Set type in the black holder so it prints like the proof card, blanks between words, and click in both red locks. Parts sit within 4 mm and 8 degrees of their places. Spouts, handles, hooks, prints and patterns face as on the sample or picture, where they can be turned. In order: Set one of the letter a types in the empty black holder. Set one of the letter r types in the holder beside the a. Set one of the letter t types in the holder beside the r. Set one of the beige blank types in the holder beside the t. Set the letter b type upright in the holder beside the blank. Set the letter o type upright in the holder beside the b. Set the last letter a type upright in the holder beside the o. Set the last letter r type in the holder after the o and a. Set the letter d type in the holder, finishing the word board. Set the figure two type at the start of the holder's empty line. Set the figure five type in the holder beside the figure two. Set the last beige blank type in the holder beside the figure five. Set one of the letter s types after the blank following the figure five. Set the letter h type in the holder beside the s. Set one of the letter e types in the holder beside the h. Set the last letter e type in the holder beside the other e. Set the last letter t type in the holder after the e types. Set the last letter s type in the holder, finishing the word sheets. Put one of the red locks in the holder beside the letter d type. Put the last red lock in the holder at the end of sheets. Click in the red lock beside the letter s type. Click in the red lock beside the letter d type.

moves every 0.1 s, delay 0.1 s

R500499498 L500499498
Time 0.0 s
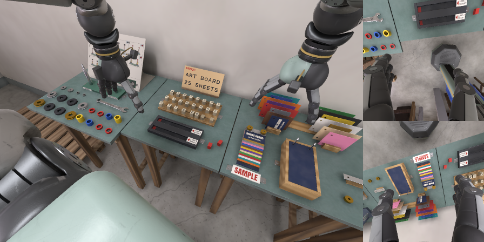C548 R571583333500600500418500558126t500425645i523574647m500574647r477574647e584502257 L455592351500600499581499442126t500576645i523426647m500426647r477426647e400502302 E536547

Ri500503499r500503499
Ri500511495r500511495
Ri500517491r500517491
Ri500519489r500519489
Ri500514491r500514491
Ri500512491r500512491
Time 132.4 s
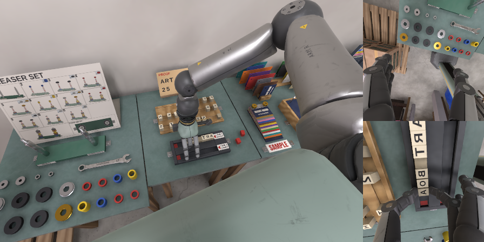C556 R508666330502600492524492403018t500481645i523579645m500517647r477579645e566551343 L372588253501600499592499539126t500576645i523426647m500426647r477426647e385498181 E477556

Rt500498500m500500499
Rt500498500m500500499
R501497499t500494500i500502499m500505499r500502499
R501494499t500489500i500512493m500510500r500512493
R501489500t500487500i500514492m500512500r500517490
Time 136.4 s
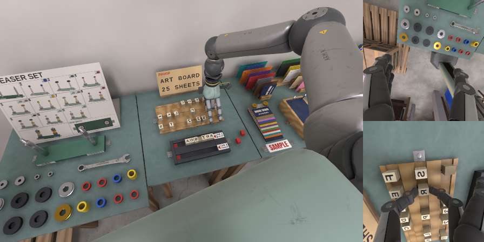C556 R535665379502600492523492403019t500481645i523602629m500518647r477603629e579553340 L372587253501600499592499539126t500576645i523426647m500426647r477426647e385498180 E477556

R499482498t500508496i500494505m500486494r500493506
R498483495i500494505m500487495r500492506
R494487489t500509497i500494505r500493506
R488493478i500494505m500487496r500494505
R481498469i500493505r500493504
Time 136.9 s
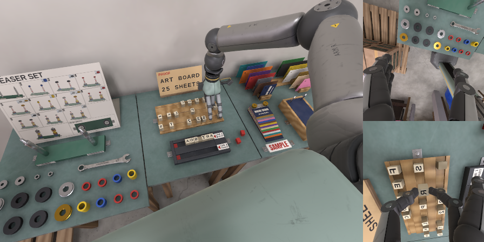C556 R532657375502600493523492403017t500482644i523595635m500517646r477595636e581549339 L372587253501600499592499539126t500576645i523426647m500426647r477426647e385498180 E477556

R477499463i500493504
R475500459i500494504r500497502
R475500459i500494504m500487495
R475500459i500493504e489500504
R475500458i500496502
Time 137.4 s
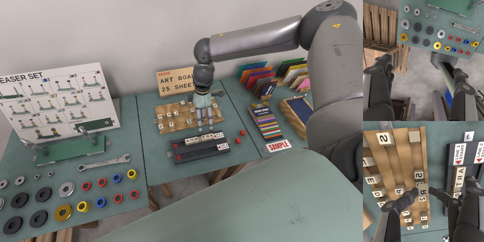C556 R519657355502600493523492403017t500482644i523586641m500517646r477586642e579550340 L372587253501600499592499539126t500576645i523426647m500426647r477426647e385498181 E477556

R475500459
R476501460i500498501
R478500463
R482500470
R487501478
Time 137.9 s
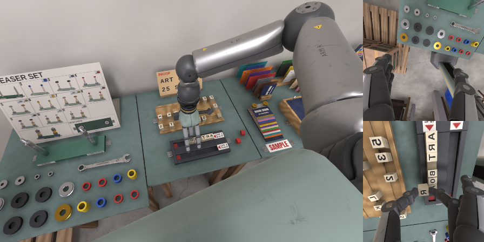C556 R506658334502600492523492403017t500482644i523581644m500517646r477587642e569552342 L372587253501600499592499539126t500576645i523426647m500426647r477426647e385498181 E477556

R493500486
R497500493
hold
hold
hold
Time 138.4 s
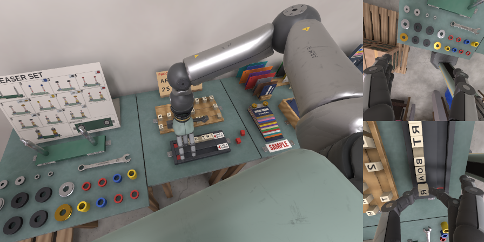C556 R503658329502600492523492403017t500482644i523581644m500517646r477587642e566553343 L372587253501600499592499539126t500576645i523426647m500426647r477426647e385498181 E477556

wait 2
R501503500
R500508501e495502501
R500511500
R501511500
R501509499
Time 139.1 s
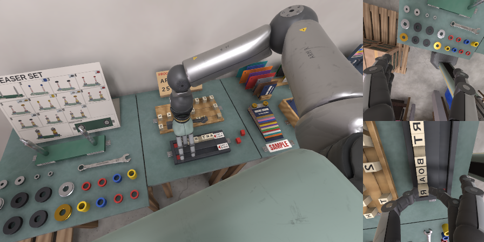C556 R503662329502600492523492403017t500482644i523581644m500517646r477587641e565555343 L372587253501600499592499539126t500576645i523426647m500426647r477426647e385498181 E477556

R501507500
R503506500
R504504500
hold
hold
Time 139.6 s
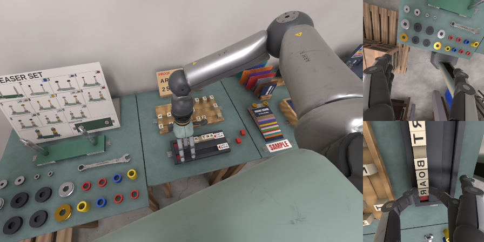C556 R503665329502600492523492403017t500482644i523581644m500517646r477587641e565557343 L372587253501600499592499539126t500576645i523426647m500426647r477426647e385498181 E477556

hold
Rt500504499m500493498r500501499
R502500500t500499500m500499500r500501500
Rm500501500
R502500499t500499500r500501499
Rt500499500m500501500
Rt500499500m500501500
R501497499t500495500i500501499m500505500r500502499
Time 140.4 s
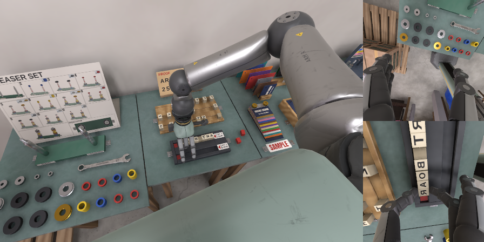C556 R504665329502600492523492403021t500480645i523581644m500519646r477586641e565557343 L372587253501600499592499539126t500576645i523426647m500426647r477426647e385498181 E477556

R501493500t500489500i500511493m500509500r500508495
R501489500t500488500i500514492m500510500r500512492
R501487500t500492500i500513492r500511491
R501488505i500513491r500508493
R502490512m500502500r500507494
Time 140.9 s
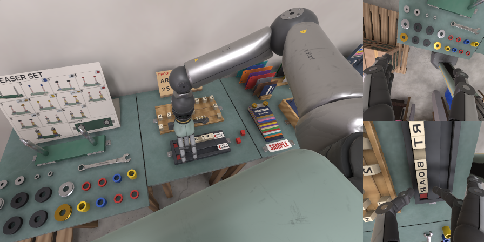C556 R504661330502600492523492403041t500469645i523594636m500529646r477596635e567554343 L372587253501600499592499539126t500576645i523426647m500426647r477426647e385498181 E477556

R505495524i500507494r500507494
R506499535r500507494
R507500543r500504497
R508499546e498496500
R508499548e495494502
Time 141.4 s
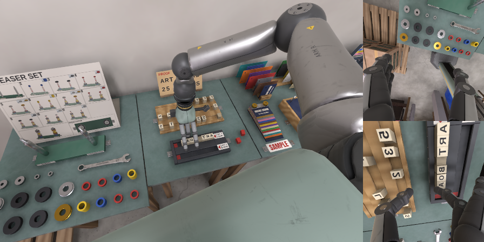C556 R506659347502600492523492403043t500469645i523602630m500530646r477602629e568552342 L372587253501600499592499539126t500576645i523426647m500426647r477426647e385498181 E477556

R507500546
R508500546
R507500545
R507500544
R507500541
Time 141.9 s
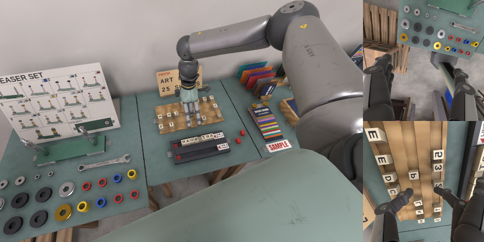C556 R509660373502600492523491403043t500469645i523602629m500530646r477603629e562552343 L372588253501600499592499539126t500576645i523426647m500426647r477426647e385498181 E477556

R506499535
R504499525
R503500514
R502500506
R502499502
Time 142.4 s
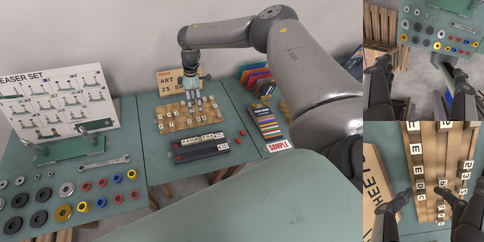C556 R512660387502600492523492403043t500469645i523602629m500530646r477603629e555554343 L372588253501600499592499539126t500576645i523426647m500426647r477426647e385498180 E477556

R501499500
hold
hold
hold
R501505499500499500500t500503500m500497500
R501510499t500505500m500495500
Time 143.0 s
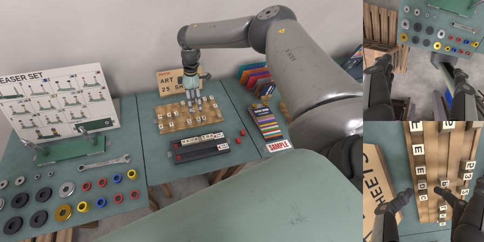C556 R512661388502600492524492403043t500469645i523602629m500529646r477603629e554554343 L372588253501600499592499539126t500576645i523426647m500426647r477426647e385498180 E477556

R501513499
R501512500t500505500m500495500
R502509500t500505500m500495500
R502505499t500505500
Rt500505500m500495500
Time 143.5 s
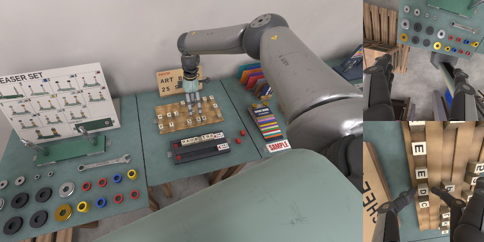C556 R512666388502600492524492403028t500476645i523602629m500522646r477603629e552558343 L372588253501600499592499539126t500576645i523426647m500426647r477426647e385498180 E477556

R501499499t500505500m500495500
Rt500505500
Rt500505500m500495500
Rt500505500m500495500
Rt500502499m500496498r500499501
R501495499t500505498i500496503m500490496r500496504
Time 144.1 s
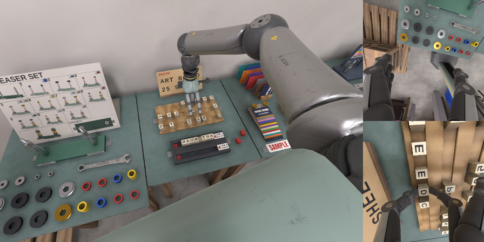C556 R512666388502600492524492403019t500481645i523602629m500518647r477603629e552558343 L372588253501600499592499539126t500576645i523426647m500426647r477426647e385498180 E477556

R501490499t500508497i500494505m500485494r500494505
R501484499t500509497i500494505m500486495r500494505
R501482498t500510496i500494505m500486495r500494505
R500484493i500494505r500494505
R498488486i500493505r500493505
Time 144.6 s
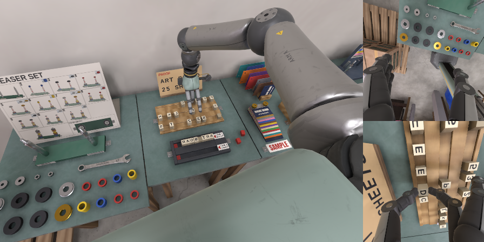C556 R512660388502600492524492403017t500481645i523595635m500516646r477596635e555553343 L372588253501600499592499539126t500576645i523426647m500426647r477426647e385498180 E477556

R495493474i500493504r500494504
R493497463t500509497i500494504e515493500
R492499454i500494504r500496503
R491500451i500493504r500495503
R489500451i500496502r500496502
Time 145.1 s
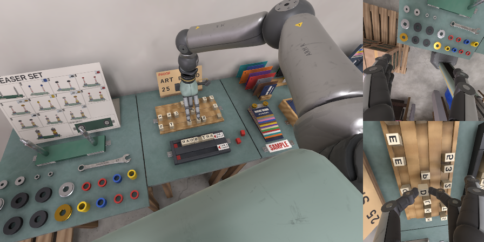C556 R509657372502600493524492403017t500482645i523587641m500516646r477589640e563550343 L372587253501600499592499539126t500576645i523426647m500426647r477426647e385498180 E477556

R490500450r500499500
R490500450i500498500r500499500
R490500450i500497501r500497502
R490501451e494502501 Le499500503
R491501455i500497501r500496502e491502502
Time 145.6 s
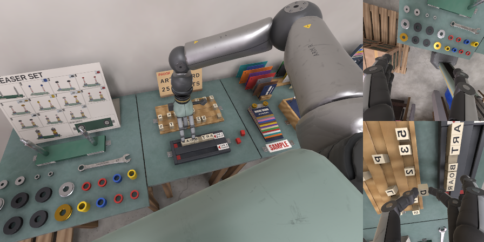C556 R502658343502600493524492403017t500482645i523580644m500516646r477584643e565552343 L372587253501600499592499539126t500576645i523426647m500426647r477426647e385498181 E477556

R493500464i500497501r500499500e491503502
R495500473
R497500484r500499500
R499500492r500497501
R501500497
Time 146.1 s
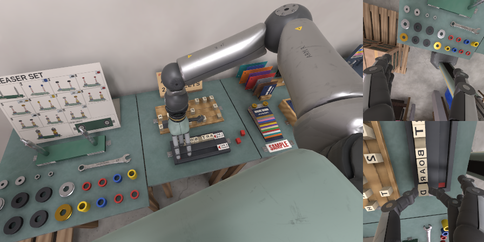C556 R499658328502600492524492403017t500482645i523577645m500516646r477581644e562553343 L372588253501600499592499539126t500576645i523426647m500426647r477426647e385498181 E477556

hold
R501499499500501501500
hold
R501499500500500500500
hold
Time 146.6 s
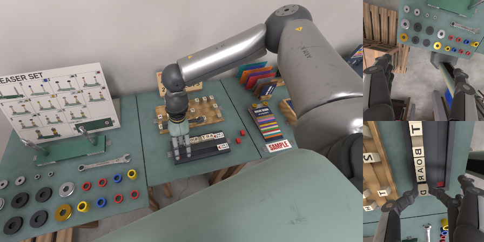C556 R499658328502600492523492403017t500482645i523577645m500516646r477579645e562553343 L372588253501600499592499539126t500576645i523426647m500426647r477426647e385498181 E477556

hold
hold
R501504500
R501509500
R501511500
R501510500
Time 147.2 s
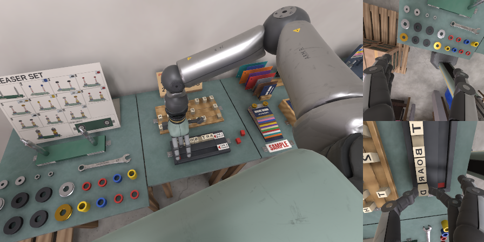C556 R499661328502600492523492403017t500482645i523577645m500516646r477579645e561555343 L372588253501600499592499539126t500576645i523426647m500426647r477426647e385498181 E477556

R502509500
R502508500
R502506500
R502503499
R502501499
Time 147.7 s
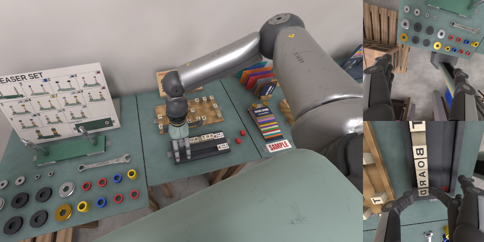C556 R499665328502600492523492403017t500482645i523577645m500516646r477579645e561558343 L372588253501600499592499539126t500576645i523426647m500426647r477426647e385498181 E477556

hold
R502500499
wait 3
R502500500t500505499m500493498
Rt500501500m500499500
R502500500t500499500m500501500
hold
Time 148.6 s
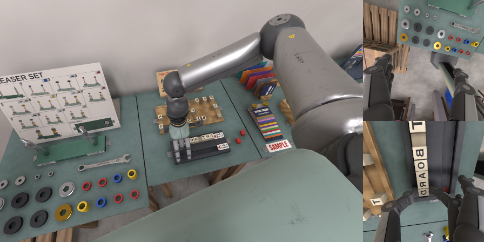C556 R499666328502600492523492403019t500481645i523577645m500518647r477579645e562558343 L372588253501600499592499539126t500576645i523426647m500426647r477426647e385498181 E477556

Rt500498500m500500499
Rt500498500i500502499m500501500r500502499
R501497499t500494500i500503499m500505500r500503499
R501493499t500489500i500514493m500510500r500512493
R501489500t500488500i500517491m500511500r500514492
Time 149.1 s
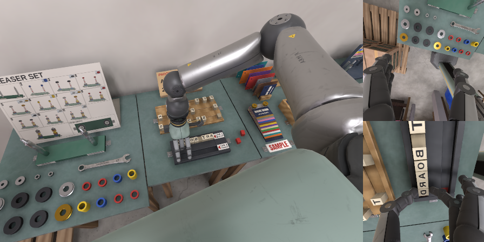C556 R499664328502600492523492403028t500476645i523582643m500522646r477582643e562557343 L372588253501600499592499539126t500576645i523426647m500426647r477426647e385498181 E477556

R501487501t500492500i500516490m500508500r500513492
R503489506i500511492m500504500r500512492
R506491512r500510493
R511495525i500503497r500507494
R516498538i500504497
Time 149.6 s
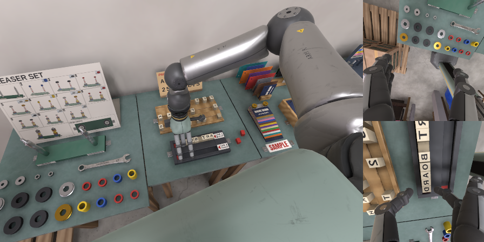C556 R502660335502600492523492403043t500469645i523596635m500530646r477600631e566554343 L372588253501600499592499539126t500576645i523426647m500426647r477426647e385498181 E477556

R518500544r500503497e511494499
R519501545r500503498e508494499
R516500536i500504497
R512500527i500504496r500503497
R507500515
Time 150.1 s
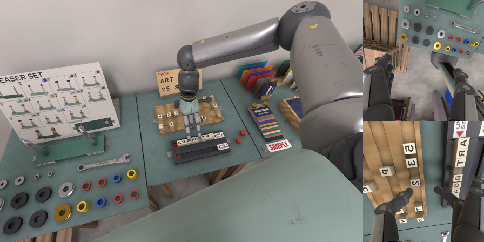C556 R510660355502600492524492403044t500469645i523600632m500530646r477601630e570551342 L372587253501600499592499539126t500576645i523426647m500426647r477426647e385498180 E477556

R503500507
hold
Ri500501499
hold
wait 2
R501505499500499500500t500503500m500497500
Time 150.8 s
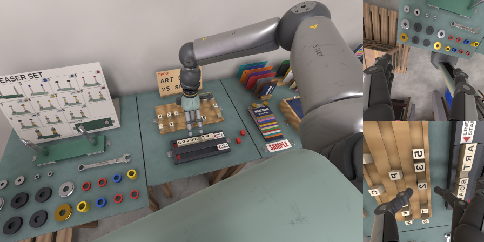C556 R510660357502600492524492403044t500469645i523602629m500530646r477603629e570551342 L372587253501600499592499539126t500576645i523426647m500426647r477426647e385498181 E477556

R502510499500498500500t500505500m500495500
R502512500
R501511500t500505500m500495500
R501509499t500505500m500495500
R501505499t500505500m500495500
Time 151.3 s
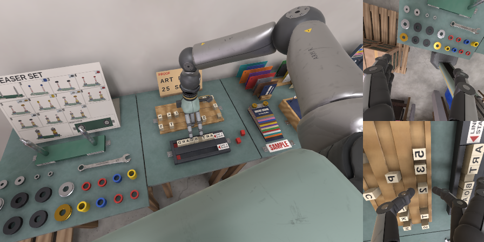C556 R510665357502600492525492404033t500474645i523602629m500525646r477603629e569555342 L372587253501600499592499539126t500576645i523426647m500426647r477426647e385498181 E477556

Rt500505500m500495500
Rt500505500m500495500
Rt500505500m500495500
Rt500505500m500495500
Rt500502500m500495500
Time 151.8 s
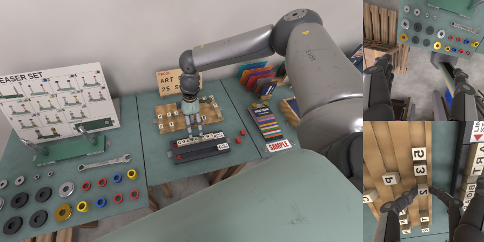C556 R510666357502600492525492404020t500480645i523602629m500518647r477603629e568555342 L372587253501600499592499539126t500576645i523426647m500426647r477426647e385498181 E477556

Rt500502499m500497499
R501495499t500505498i500497503m500491497r500496503
R501490499t500509496i500494505m500486494r500494505
R501485500i500494505r500494505
R502482499t500510497i500494505m500486495r500494505
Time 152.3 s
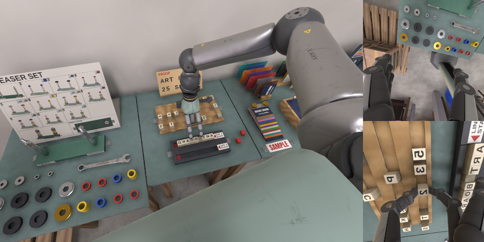C556 R511663357502600492525492404017t500481644i523599632m500516646r477599632e570553342 L372587253501600499592499539126t500576645i523426647m500426647r477426647e385498180 E477556

R505483494i500494505m500486495r500494505
R509487488i500493505r500493505
R518494477i500493505r500493504
R526498467i500493504r500493504e529497493
R532500460i500493504r500493504e534498490
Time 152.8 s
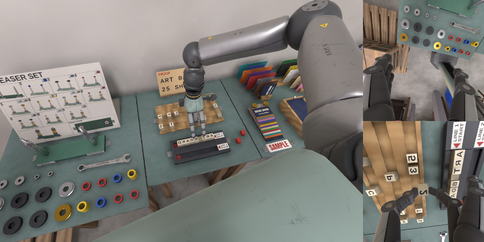C556 R516657350502600492525492404017t500481645i523590639m500516646r477589639e580550340 L372587253501600499592499539126t500576645i523426647m500426647r477426647e385498180 E477556

R534500457500501500500i500493504r500493504e537500488
R534500456i500493504r500493504e535503486 Le499498503
R532501459r500493503e532504485
R526501467e525503487
R519500475499501500500
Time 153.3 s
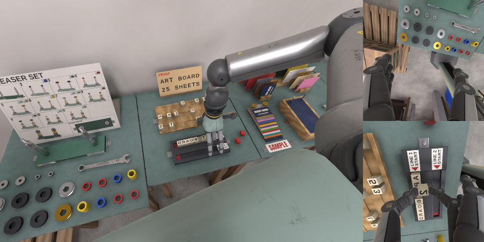C556 R533658329502600493524492403017t500481645i523581644m500516646r477579644e597552332 L372588253501600499592499539126t500576645i523426647m500426647r477426647e385498181 E477556

R511500486
R506500493
hold
hold
hold
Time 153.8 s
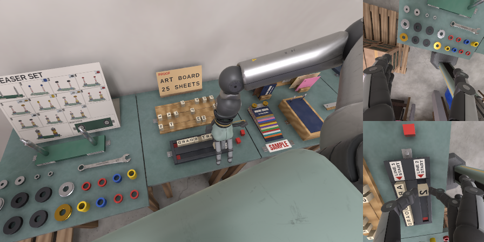C556 R538658323502600492523492403017t500481645i523580644m500516646r477577645e601552330 L372587253501600499592499539126t500576645i523426647m500426647r477426647e385498181 E477556

hold
hold
R500504499501499500500
R500509499
R501512499500499500500
R501511500
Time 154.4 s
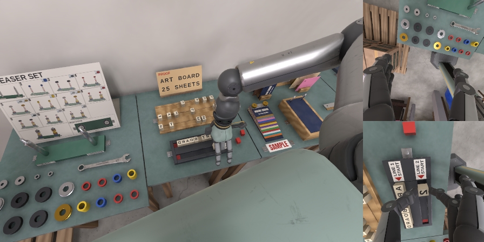C556 R537661323502600492524492403017t500481645i523580644m500516646r477577645e600554331 L372587253501600499592499539126t500576645i523426647m500426647r477426647e385498181 E477556

R500509500
R501508499
R502506499
R502504499
hold
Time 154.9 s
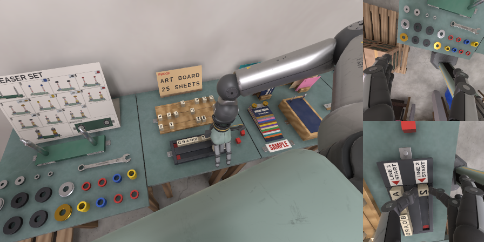C556 R538665323502600492525492403017t500482645i523580644m500516646r477577645e599556331 L372587253501600499592499539126t500576645i523426647m500426647r477426647e385498181 E477556

hold
R502500500t500505499m500493498
Rt500501500m500499500
Rt500499500m500501500
hold
Rt500498500m500500499
